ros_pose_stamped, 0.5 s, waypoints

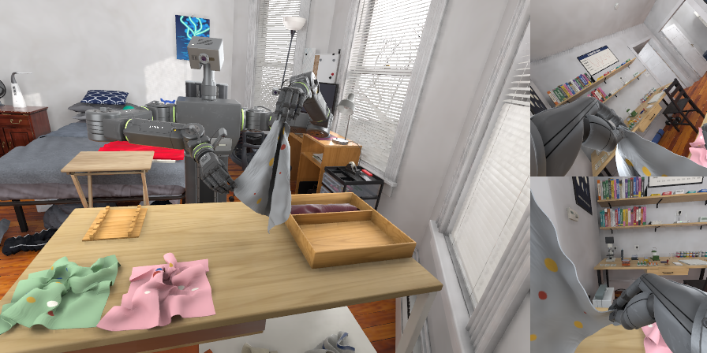R 622 32 205, 33 66 -68, 94 -27 20, 0, tips 12 34 104, 18 42 105, 3 38 105, -11 39 102, -24 40 92. L 621 147 390, 48 -37 -79, -70 38 -60, 0, tips 15 -43 101, 19 -51 107, 3 -41 103, -11 -39 102, -23 -41 92. Base. Camera 1273 -71 499, -89 26 -37, 25 96 8
right_pose: {position: {x: 0.6218, y: 0.0324, z: 0.2048}, orientation: {x: -0.707, y: -0.582, z: -0.367, w: 0.163}}
right_gripper: {position: 0.0000}
right_thumb: {thumb_x: 0.0116, thumb_y: 0.0343, thumb_z: 0.1043}
right_index: {index_x: 0.0180, index_y: 0.0417, index_z: 0.1054}
right_middle: {middle_x: 0.0032, middle_y: 0.0380, middle_z: 0.1052}
right_ring: {ring_x: -0.0108, ring_y: 0.0386, ring_z: 0.1023}
right_little: {little_x: -0.0236, little_y: 0.0401, little_z: 0.0920}
left_pose: {position: {x: 0.6209, y: 0.1473, z: 0.3903}, orientation: {x: -0.473, y: 0.821, z: -0.296, w: 0.123}}
left_gripper: {position: 0.0000}
left_thumb: {thumb_x: 0.0154, thumb_y: -0.0431, thumb_z: 0.1007}
left_index: {index_x: 0.0192, index_y: -0.0508, index_z: 0.1066}
left_middle: {middle_x: 0.0030, middle_y: -0.0406, middle_z: 0.1031}
left_ring: {ring_x: -0.0108, ring_y: -0.0393, ring_z: 0.1025}
left_little: {little_x: -0.0227, little_y: -0.0409, little_z: 0.0916}
base: {forward: 0.0000, left: 0.0000, turn_left: 0.000}

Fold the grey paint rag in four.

right_pose: {position: {x: 0.6055, y: 0.0010, z: 0.2249}, orientation: {x: -0.700, y: -0.635, z: -0.318, w: 0.073}}
right_thumb: {thumb_x: 0.0193, thumb_y: 0.0734, thumb_z: 0.0775}
right_index: {index_x: 0.0149, index_y: 0.0182, index_z: 0.0926}
right_middle: {middle_x: 0.0050, middle_y: 0.0261, middle_z: 0.0979}
right_ring: {ring_x: -0.0108, ring_y: 0.0385, ring_z: 0.1023}
left_pose: {position: {x: 0.6091, y: 0.1604, z: 0.3668}, orientation: {x: -0.505, y: 0.801, z: -0.307, w: 0.096}}
left_thumb: {thumb_x: 0.0185, thumb_y: -0.0697, thumb_z: 0.0816}
left_index: {index_x: 0.0155, index_y: -0.0236, index_z: 0.0931}
left_middle: {middle_x: 0.0043, middle_y: -0.0348, middle_z: 0.0997}
left_ring: {ring_x: -0.0108, ring_y: -0.0392, ring_z: 0.1024}
left_little: {little_x: -0.0228, little_y: -0.0409, little_z: 0.0916}
base: {forward: -0.0001, left: 0.0000, turn_left: 0.000}
